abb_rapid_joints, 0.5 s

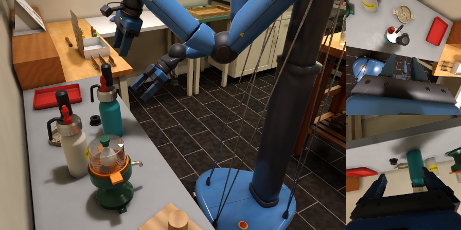R joints -13 -14 104 1 -37 0, 516 -115 126, 78 19 -59, -22 97 1, 94. L joints -29 31 100 1 -109 -134, 574 -59 333, 32 -19 -93, 25 -93 27, 41. Torso joints 840. Base. Camera 635 835 640, -22 -80 -55, -96 27 -1
T_ROB_R: MoveAbsJ [-12.8,-13.7,104.3,0.7,-37.0,-0.3], vmax, fine, tool0;
T_ROB_R: g_MoveTo 94.0;
T_ROB_L: MoveAbsJ [-28.8,30.8,100.0,0.5,-108.8,-133.8], vmax, fine, tool0;
T_ROB_L: g_MoveTo 41.3;
Set_torso [839.6];
Set_base [0.0,0.0,0.0];

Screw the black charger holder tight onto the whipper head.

T_ROB_R: MoveAbsJ [-11.3,-13.3,107.6,0.4,-47.4,-0.4], vmax, fine, tool0;
T_ROB_L: MoveAbsJ [-33.7,6.3,125.7,0.2,-85.4,-89.6], vmax, fine, tool0;
Set_base [0.1,0.0,0.0];
